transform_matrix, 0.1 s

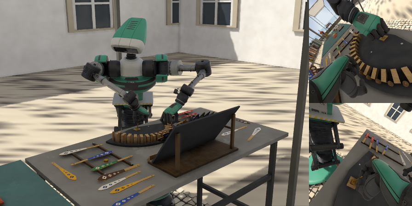R 445 54 54, -14 -14 -98, -63 78 -2, 0, tips 17 37 106, 20 53 109, 7 44 69, -10 41 61, -21 40 55. L 540 233 73, 1 1 -100, -41 91 0, 17, tips 17 -25 107, 17 -69 108, 6 -43 74, -10 -40 66, -21 -39 60. Base. Camera 2430 127 757, -96 1 -28, 1 100 -1
right matrix: -0.764 -0.629 -0.144 0.445 -0.614 0.777 -0.138 0.054 0.198 -0.017 -0.980 0.054; gripper: 0.000; thumb: 0.017 0.037 0.106; index: 0.020 0.053 0.109; middle: 0.007 0.044 0.069; ring: -0.010 0.041 0.061; little: -0.021 0.040 0.055
left matrix: -0.910 -0.414 0.007 0.540 -0.414 0.910 0.006 0.233 -0.008 0.002 -1.000 0.073; gripper: 0.017; thumb: 0.017 -0.025 0.107; index: 0.017 -0.069 0.108; middle: 0.006 -0.043 0.074; ring: -0.010 -0.040 0.066; little: -0.021 -0.039 0.060
base: 0.000 0.000 0.000

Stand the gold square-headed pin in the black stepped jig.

right matrix: -0.764 -0.629 -0.143 0.445 -0.617 0.777 -0.120 0.054 0.187 -0.004 -0.982 0.054; thumb: 0.018 0.040 0.105; index: 0.020 0.051 0.107
left matrix: -0.910 -0.414 0.007 0.539 -0.414 0.910 0.006 0.232 -0.009 0.003 -1.000 0.073; gripper: 0.018; thumb: 0.017 -0.024 0.107; middle: 0.006 -0.043 0.075; ring: -0.010 -0.040 0.065
